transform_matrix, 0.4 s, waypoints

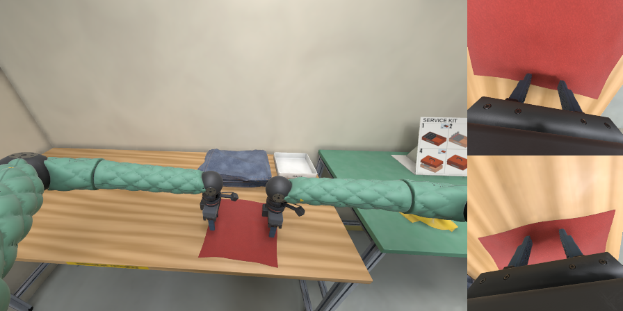R 592 -123 828, 0 0 -100, -100 7 0, 55. L 609 109 827, 0 0 -100, -100 8 0, 53. Base. Head 3 33. Camera 153 4 1455, 83 4 -55, 5 -100 0
right matrix: -0.075 -0.997 0.002 0.592 -0.997 0.075 0.003 -0.123 -0.003 -0.001 -1.000 0.828; gripper: 0.055
left matrix: -0.079 -0.997 0.001 0.609 -0.997 0.079 0.004 0.109 -0.004 0.000 -1.000 0.827; gripper: 0.053
base: 0.000 0.000 0.000
head: 0.052 0.574

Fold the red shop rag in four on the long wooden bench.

right matrix: -0.079 -0.997 -0.005 0.593 -0.997 0.079 0.002 -0.124 -0.002 0.005 -1.000 0.811
left matrix: -0.079 -0.997 -0.001 0.610 -0.997 0.079 -0.004 0.109 0.004 0.001 -1.000 0.811
